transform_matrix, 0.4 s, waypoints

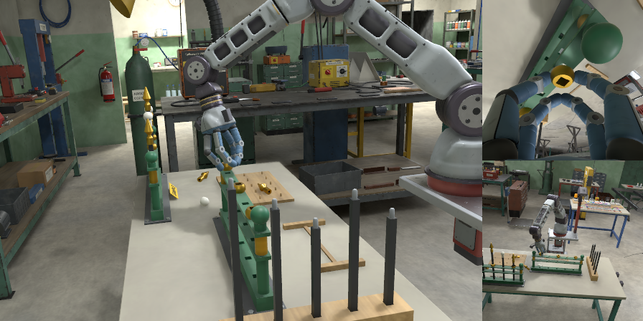R 842 -177 199, -21 27 -94, -81 -59 1, 27, tips 18 -21 146, 18 22 146, -18 3 146, -18 -7 146. Base. Camera 1014 917 505, -18 -95 -26, -98 20 -5
matrix: 0.552 -0.808 -0.207 0.842 -0.762 -0.589 0.270 -0.177 -0.340 0.009 -0.940 0.199; gripper: 0.027; thumb: 0.018 -0.021 0.146; index: 0.018 0.022 0.146; middle: -0.018 0.003 0.146; ring: -0.018 -0.007 0.146
base: 0.000 0.000 0.000

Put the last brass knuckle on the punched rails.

matrix: 0.522 -0.827 -0.210 0.841 -0.780 -0.562 0.275 -0.177 -0.345 0.020 -0.938 0.190; gripper: 0.013; thumb: 0.018 -0.003 0.140; index: 0.018 -0.005 0.135; middle: -0.018 -0.022 0.131; ring: -0.018 0.018 0.132
